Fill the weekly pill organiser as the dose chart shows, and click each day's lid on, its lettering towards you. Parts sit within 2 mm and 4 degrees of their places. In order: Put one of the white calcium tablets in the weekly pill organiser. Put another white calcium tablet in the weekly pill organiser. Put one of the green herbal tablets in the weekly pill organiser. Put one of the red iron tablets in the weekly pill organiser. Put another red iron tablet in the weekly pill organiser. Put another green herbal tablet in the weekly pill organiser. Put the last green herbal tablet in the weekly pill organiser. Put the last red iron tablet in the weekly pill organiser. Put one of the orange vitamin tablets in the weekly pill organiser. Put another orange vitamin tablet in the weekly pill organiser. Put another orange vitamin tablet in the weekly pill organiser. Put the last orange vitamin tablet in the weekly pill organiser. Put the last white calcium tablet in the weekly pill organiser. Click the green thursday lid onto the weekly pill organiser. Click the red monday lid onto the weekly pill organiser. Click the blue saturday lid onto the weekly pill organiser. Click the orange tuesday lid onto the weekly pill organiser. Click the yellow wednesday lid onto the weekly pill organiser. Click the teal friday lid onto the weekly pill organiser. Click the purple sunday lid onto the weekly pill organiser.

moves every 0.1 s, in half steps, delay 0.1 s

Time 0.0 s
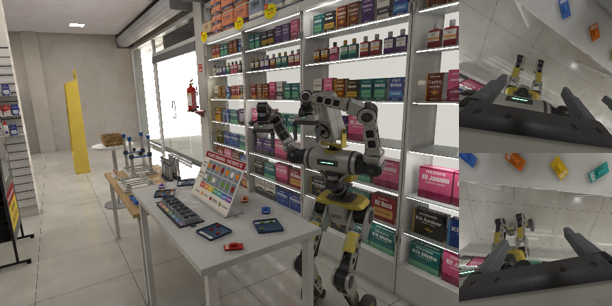C512 R543581684500600500426500567110e566548748 L591567631500600500426500567110e656534609

hold
B501500502
B502500507
B505500515
B508500523
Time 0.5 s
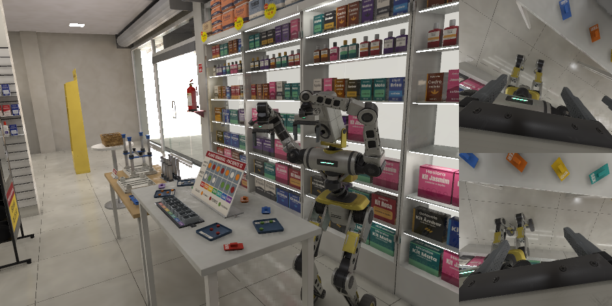C512 R542581682500600500425500566110e565548747 L591567630500600500425500566110e656534609

B510500531
R499500498 B512501538
L502500499 B514501545
R501500497 B517501551
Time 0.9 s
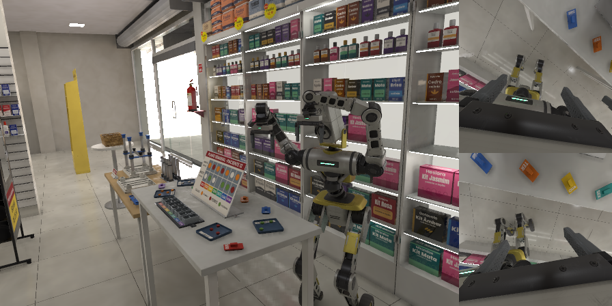C512 R539581668500600500418500558110e557548737 L593567621500600500419500558110e660534607

B519501557
B520501563
B522501568
B523501572
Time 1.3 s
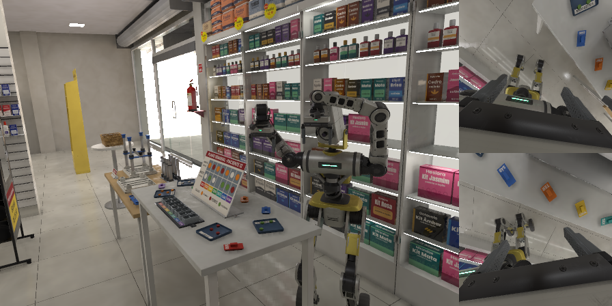C512 R538581643500600500410500543110e543548715 L599567606500600500410500543110e666534605

R499500498 B524502576
B525502579
B527502582
B527502583
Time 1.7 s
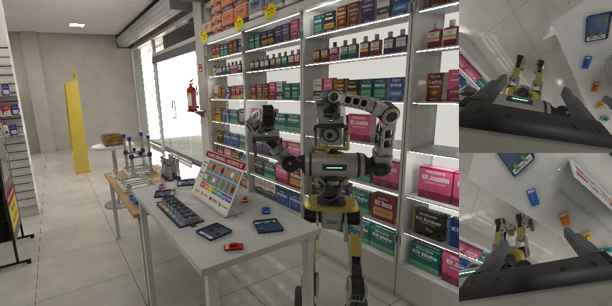C512 R542581611500600500402500521110e531548683 L610567589500600500402500521110e676534603

B527502584
B527502584
B527502584
B527502583
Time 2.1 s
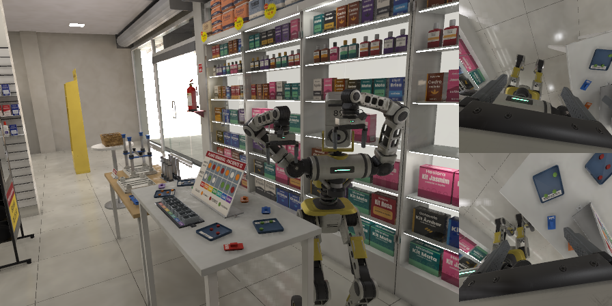C512 R555581578500600500400500496110e526548645 L626567574500600500400500496110e686534604

B526502581
B525502579
B524502575
B523502571
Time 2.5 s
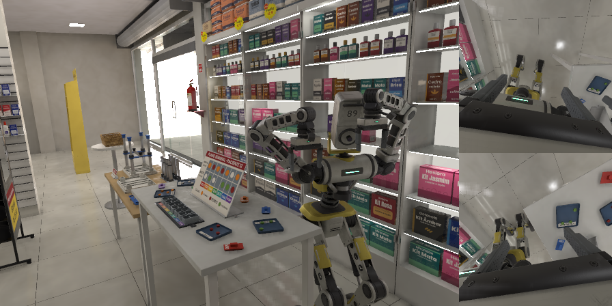C512 R575581550500600500404500472110e531548608 L645567564500600500404500472110e696534608

B522501567
B520501562
B518501556
B516501550
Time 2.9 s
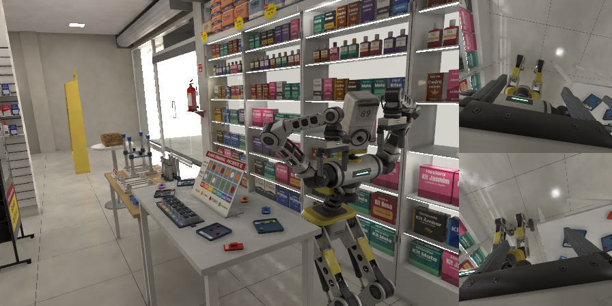C512 R595581532500600500411500454110e541548579 L661567559500600500411500454110e704534612

B514500544
B512500537
R498500501 B510500529
B507500521
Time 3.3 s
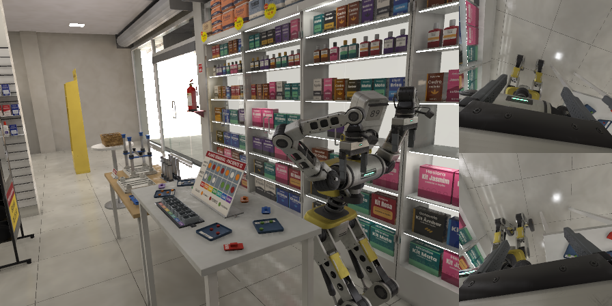C512 R610581523500600500418500443110e552548562 L672567557500600500418500443110e708534616

R498500501 B504500514
L497500499
R498500501 B504500498
B510500489
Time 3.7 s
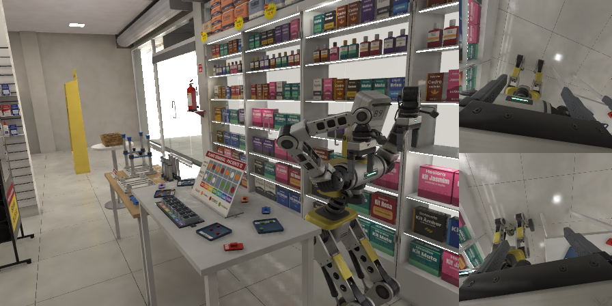C512 R614581521500600500420500440110e555548556 L675567557500600500420500440110e709534617

B518500480
B526499470
R500500500 B534499461
L499500498 B541498453
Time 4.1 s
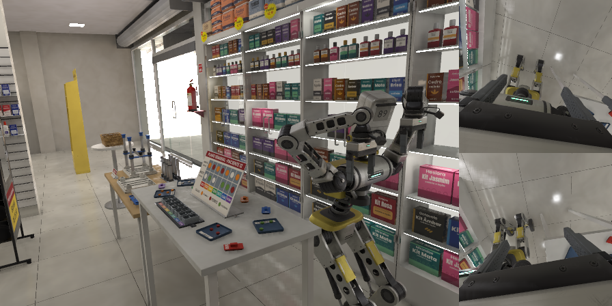C512 R612581516500600500416500446110e556549555 L676567548500600500416500446110e713534608

B548498446
R499502498 B554497439
B559497433
B563496428
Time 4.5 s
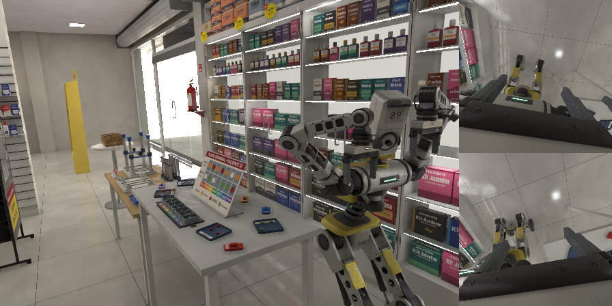C512 R607581504500600500408500461110e558549553 L675567525500600500408500461110e721534579

B566495424
R498500501 B569495421
B571495419
B571495418
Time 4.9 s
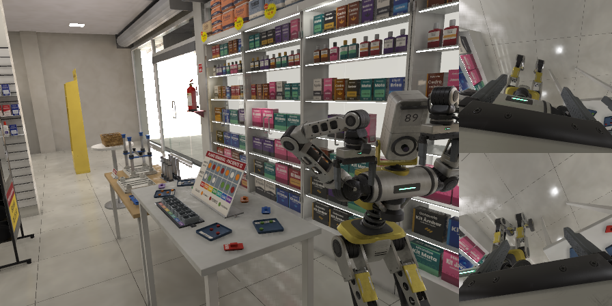C512 R596581490500600500401500483110e559549549 L667567494500600500401500483110e725534538

R499500498 B571494419
B570494420
B568495422
B565496425
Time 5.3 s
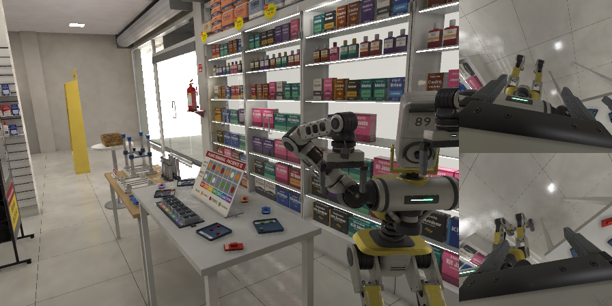C512 R581582477500600500400500507110e560549543 L652567465500600500400500507110e718534493

B561496430
B556496435
B551497442
B545498449
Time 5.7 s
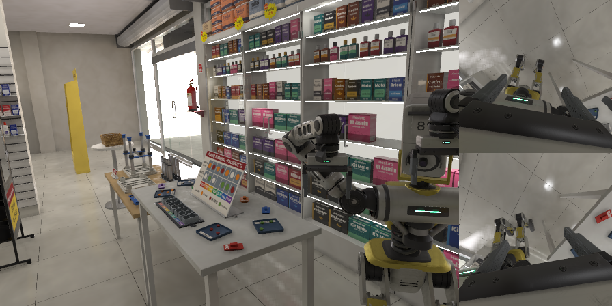C512 R567582470500600500404500527110e560549539 L633567444500600500404500528110e703534457

B538499457
B530499465
B523499473
R502500499 B515500483
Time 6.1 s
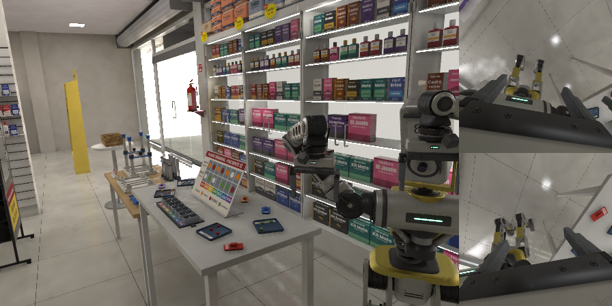C512 R558582468500600500408500539110e559549537 L620567433500600500408500539110e690534435

B507500492
B502500497
B503500497
L500500500 B507500494
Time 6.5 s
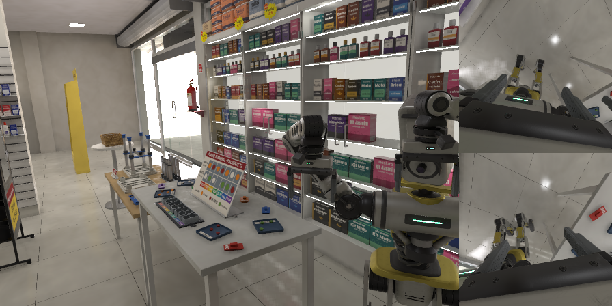C512 R556581467500600500409500541110e559549536 L618567431500600500409500542110e686534430

B512500490
B516500487
B519500484
B522500482
